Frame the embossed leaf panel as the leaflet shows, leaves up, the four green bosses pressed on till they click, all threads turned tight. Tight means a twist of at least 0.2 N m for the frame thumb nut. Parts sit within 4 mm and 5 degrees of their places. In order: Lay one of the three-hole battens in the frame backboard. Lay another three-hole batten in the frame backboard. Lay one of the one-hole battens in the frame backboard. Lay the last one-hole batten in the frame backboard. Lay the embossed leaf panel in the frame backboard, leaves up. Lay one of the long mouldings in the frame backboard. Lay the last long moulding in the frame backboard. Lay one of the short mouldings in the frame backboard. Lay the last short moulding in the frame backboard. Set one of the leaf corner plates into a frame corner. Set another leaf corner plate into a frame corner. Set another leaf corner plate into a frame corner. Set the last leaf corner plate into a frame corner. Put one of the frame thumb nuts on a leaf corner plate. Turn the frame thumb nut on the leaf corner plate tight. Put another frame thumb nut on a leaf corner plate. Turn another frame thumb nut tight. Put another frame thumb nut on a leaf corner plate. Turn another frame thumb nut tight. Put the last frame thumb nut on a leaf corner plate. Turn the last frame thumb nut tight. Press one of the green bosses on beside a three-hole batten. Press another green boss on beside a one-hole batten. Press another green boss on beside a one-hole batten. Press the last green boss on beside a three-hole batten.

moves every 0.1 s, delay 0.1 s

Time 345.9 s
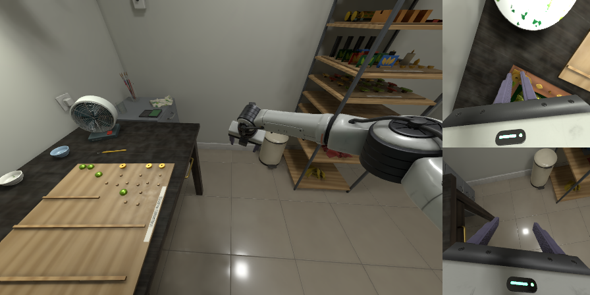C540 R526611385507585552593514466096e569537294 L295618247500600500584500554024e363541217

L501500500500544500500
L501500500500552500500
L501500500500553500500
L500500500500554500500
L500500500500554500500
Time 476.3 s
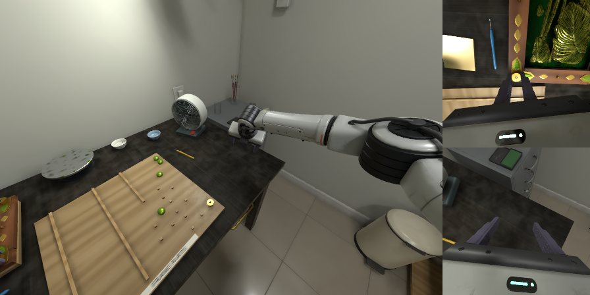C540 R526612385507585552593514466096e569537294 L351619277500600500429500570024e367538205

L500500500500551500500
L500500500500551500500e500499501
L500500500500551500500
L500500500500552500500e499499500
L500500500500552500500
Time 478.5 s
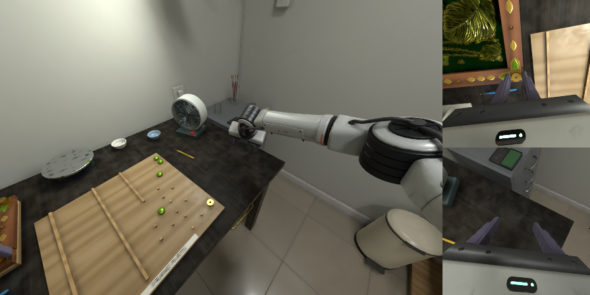C540 R526612385507585552593514466096e569537294 L351619277500600500550500586033e367537205

L500500500500449500500e500501499
L500500500500449500500
L500500500500449500500e499502499
L500500499500449500500
Re500500501 L500500499499449500500e500503500
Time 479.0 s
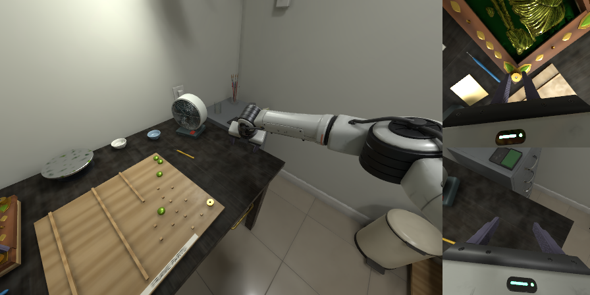C540 R526612385507585552593514466096e569537294 L351619277500600500456500590033e367537205

L500500500499449500500
L500500501500450500500e500503501
L500500500500450500500
L500500500500449500500
L500500500500449500500e500502501
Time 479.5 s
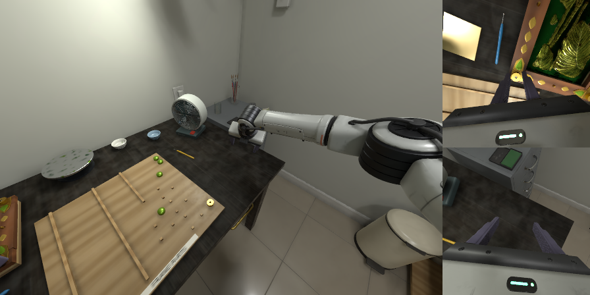C540 R526612385507585552593514466096e569537294 L351619277500600500403500523033e367539205

L501500500500449500500
L501500499500449500500e501503498
L500500500500449500500
L499500500500449500500e500503500
L500500500500449500500
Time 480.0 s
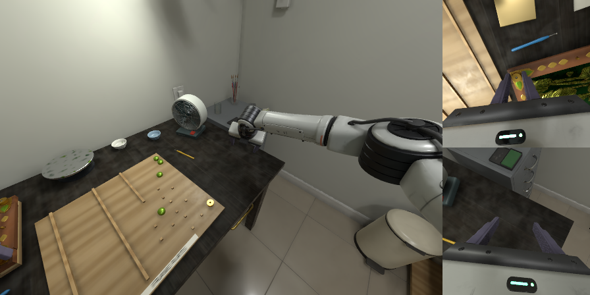C540 R526612385507585552593514466096e569538294 L352620277500600500434500425033e367540205

L500500500500449500500
L500500500500450500500e500504501
L500500501500450500500
L500500500500449500500
L500500500501449500500e501502498
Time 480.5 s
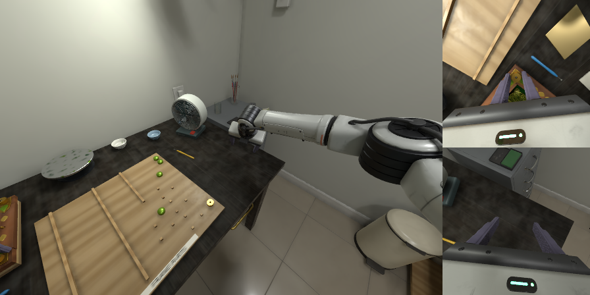C540 R526612385507585552593514466096e569537294 L352619277500600499525500403033e367540205

L500500500501449500500
L500500500500449500500e500503500
L500500500500453500468
L500500500500471500500
hold
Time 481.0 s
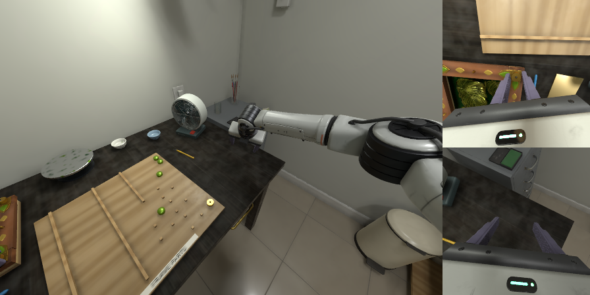C540 R526612385507585552593514466096e569537294 L351619277500600500590500457033e367541204

L500500500500499500500
hold
hold
L500500500500504500500
L500500500500523500500e500502501
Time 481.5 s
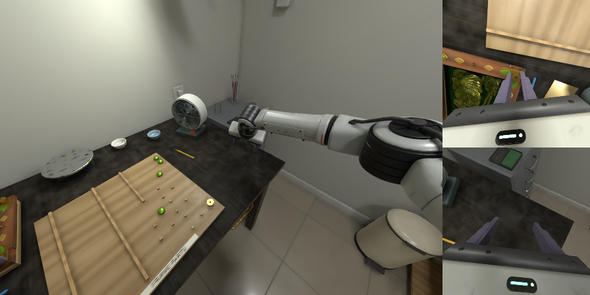C540 R526612385507585552593514466096e569537294 L351619277500600500593500462024e367541204

L500500500500543500500
L500500500500552500500
L501500500500553500500e500499500
L501500500500553500500
L501500500500553500500e500499500
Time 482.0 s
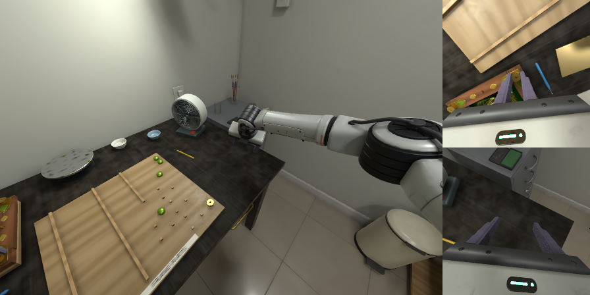C540 R526612385507585552593514466096e569537294 L351619277500600500525500403024e367540204

L501500500500554500500
L501500500500554500500e500498500
L501500500500553500500
L501500500500553500500e500501501
L501500499500553500500
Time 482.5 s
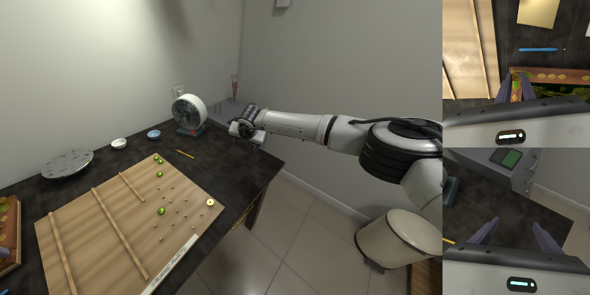C540 R526612385507585552593514466096e569537294 L351619277500600500437500422024e367539204

L501500499500553500500
L500500499499554500500e499499502
Re499498500 L500500499500554500500
L500500499500553500500
L500500499500553500500e500498501
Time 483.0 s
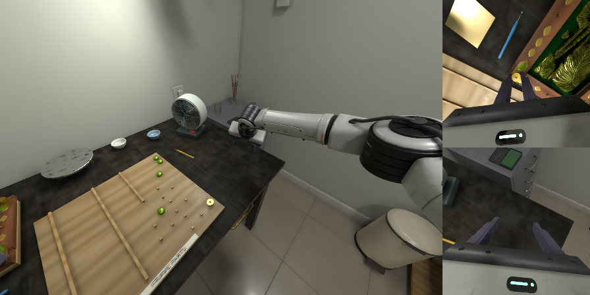C540 R526611385507585552593514466096e569536294 L352619277500600500403500524024e367538205

L500500499500553500500
L500500499500553500500e500499500
L500500499500553501500
L500500499500554501500e501500500
L500500500500554500500
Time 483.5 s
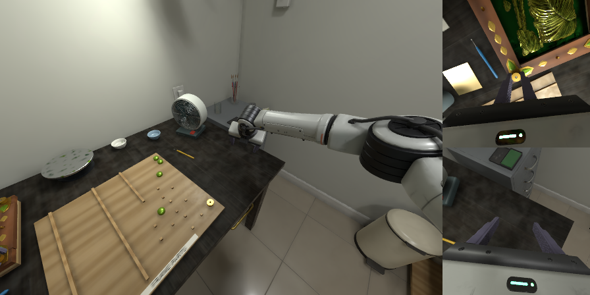C540 R526612385507585552593514466096e569536294 L352619277500600500470500596024e367538205

L500500500500553500500
L500500500500553500500e499499499
L500500500500553500500
L500500500500553500500e500501499
L500500500500550500500
